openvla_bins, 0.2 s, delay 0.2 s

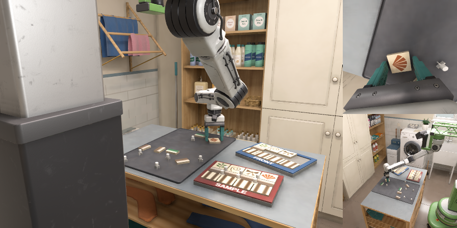R 222 126 1329, 3 97 24, -100 3 -2, 67. Base. Camera 472, -2 -97 -24

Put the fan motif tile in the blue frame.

128 128 128 128 128 128 136 128 128 128
